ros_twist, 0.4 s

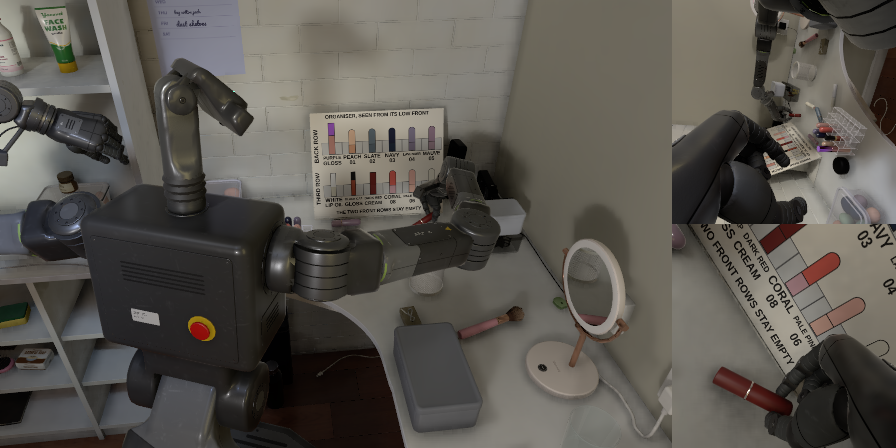R 667 -361 40, 12 -13 -98, 76 65 0, 6, tips 15 32 125, 15 62 125, 6 43 73, -10 40 65, -22 39 59. L 240 282 351, 59 -10 -80, 4 99 -10, 20, tips 15 -22 125, 16 -71 126, 6 -43 74, -10 -40 66, -21 -39 59. Base. Camera -565 -414 862, 79 21 -58, 26 -97 -1

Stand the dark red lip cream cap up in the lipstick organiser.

right_twist: {linear: {x: -0.065, y: 0.075, z: 0.061}, angular: {x: 0.28, y: 0.26, z: 0.00}}
right_gripper: {position: 0.004}
right_thumb: {thumb_x: 0.000, thumb_y: 0.000, thumb_z: 0.000}
right_index: {index_x: 0.000, index_y: 0.000, index_z: 0.000}
right_middle: {middle_x: 0.000, middle_y: 0.000, middle_z: 0.000}
right_ring: {ring_x: 0.000, ring_y: 0.000, ring_z: 0.000}
right_little: {little_x: 0.000, little_y: 0.000, little_z: 0.000}
left_twist: {linear: {x: 0.000, y: 0.000, z: 0.000}, angular: {x: 0.00, y: 0.00, z: 0.00}}
left_gripper: {position: 0.020}
left_thumb: {thumb_x: 0.000, thumb_y: 0.000, thumb_z: 0.000}
left_index: {index_x: 0.000, index_y: 0.000, index_z: 0.000}
left_middle: {middle_x: 0.000, middle_y: 0.000, middle_z: 0.000}
left_ring: {ring_x: 0.000, ring_y: 0.000, ring_z: 0.000}
left_little: {little_x: 0.000, little_y: 0.000, little_z: 0.000}
cmd_vel: {linear: {x: 0.000, y: 0.000}, angular: {z: 0.000}}
